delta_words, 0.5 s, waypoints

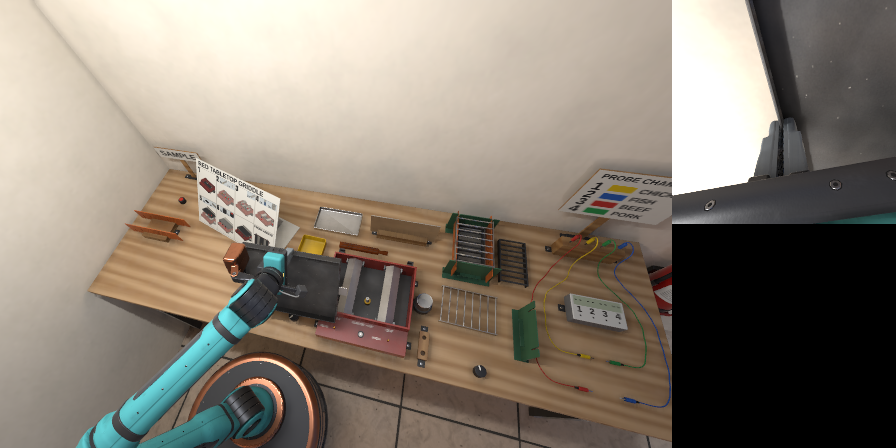R -190 774 373, 18 57 81, -13 82 -55, 3. Base. Camera 1957, -6 86 52, 100 7 0

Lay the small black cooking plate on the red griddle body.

R right 227 down 6 near 25 cw 1 close 2 B500500500
